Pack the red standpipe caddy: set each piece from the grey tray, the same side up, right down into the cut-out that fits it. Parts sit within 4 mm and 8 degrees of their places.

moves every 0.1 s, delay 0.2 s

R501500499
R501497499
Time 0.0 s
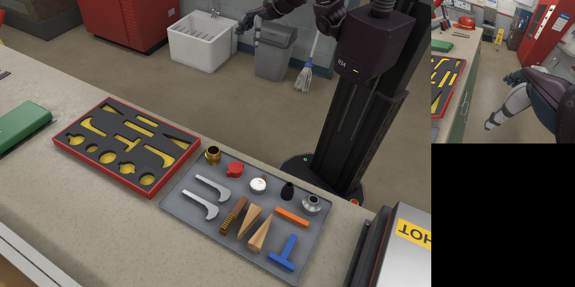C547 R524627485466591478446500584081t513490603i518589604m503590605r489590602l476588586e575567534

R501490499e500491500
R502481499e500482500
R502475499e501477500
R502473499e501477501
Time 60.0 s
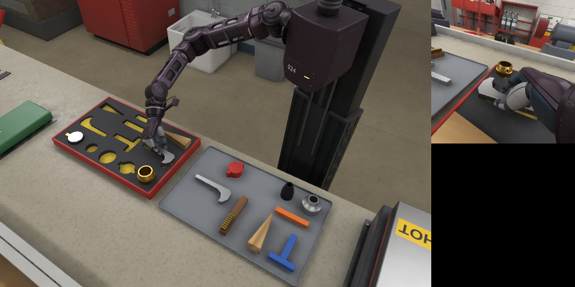C547 R454700429537585462447485416006t512526605i513552606m506537556r492535550l482534545e482650521

R499502498504500492500t502507498
R500501499503500494500
R502498500499500502500
hold
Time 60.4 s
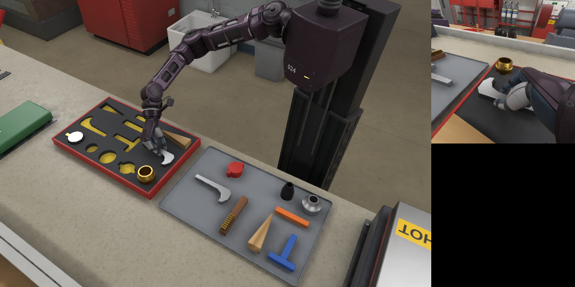C547 R453701429546582466446495416006t513526605i513552606m506537556r492535550l482534545e481650517

hold
hold
hold
hold
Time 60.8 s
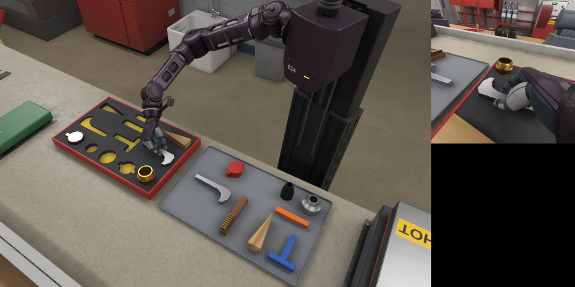C547 R453701429545582465446494416006t513526605i513552606m506537556r492535550l482534545e481650518

R502500500
R502501500500500499500
R501501499501500498500
R500501499502500497500
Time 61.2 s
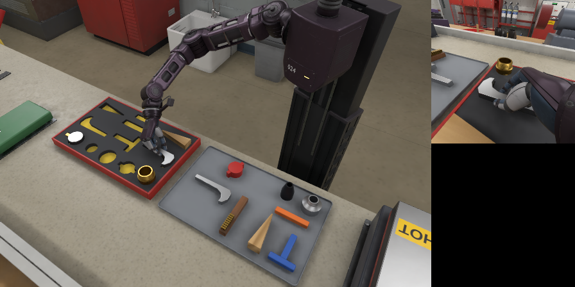C547 R453701429545582465446494416006t513526605i513552606m506537556r492535550l482534545e481650518

R500500499502500496500
hold
hold
hold
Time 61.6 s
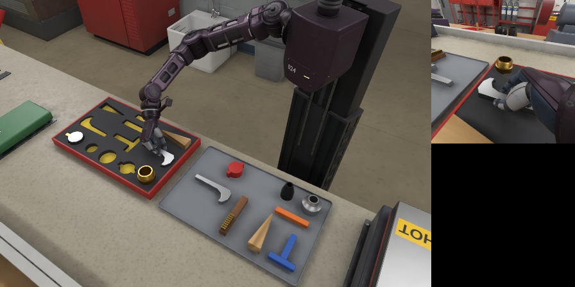C547 R453702429548581467446498416005t514526605i513552606m506537556r492535550l482534545e481651516

Rt500504499i501495499
R501498500t500501500i500499500
R501493500t500498500i500502500
R504487498t500496500i499503500
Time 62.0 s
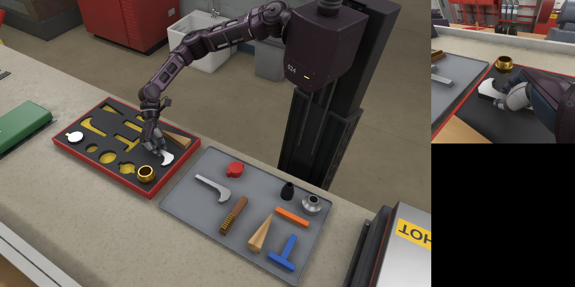C547 R453702429549581467446498416006t514526605i513552606m506537556r492535550l482534545e481651516

R515482492t500492499i499508499m500500501r500500501l500500501
R528481485t500490499i500511499m500499503r500499502
R540486478501500501500r500499503l500500502
R547493474t499496500i500504500m500499503l500500502
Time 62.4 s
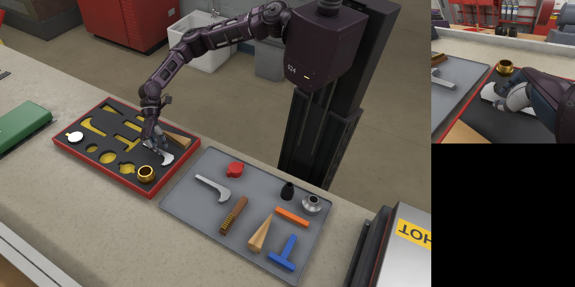C547 R455698428549581467446499416011t513522605i512556606m506537556r492535550l482534546e480648517

R550498471501499501500i500501500m500500503r500500502e496494489
R551499471m500501503r500500502l500500501
R551499472l500500501
R551500472501500500500r500500502
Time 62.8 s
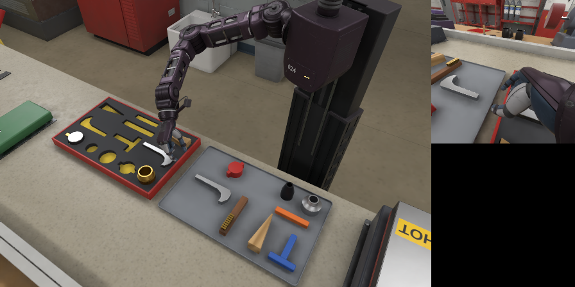C547 R470694419548582468446499416022t513515604i512564605m506536560r492534553l482534548e479645515

R550500472501500501500
R550499472501500501500l501499501
R550499472501500501500
R551500471
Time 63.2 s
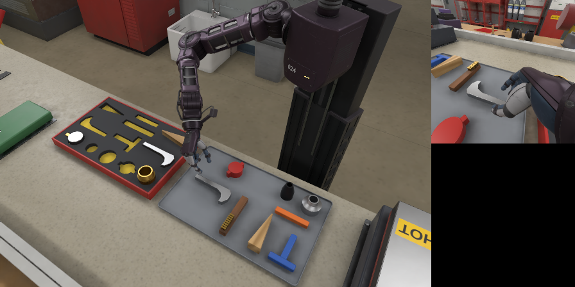C547 R493694406547583469447499415023t512515604i512564605m506537562r492534555l482534549e479649506

R551500471500500501500
R550500472500500501500e516517461
R550500472501500501500
R550499472
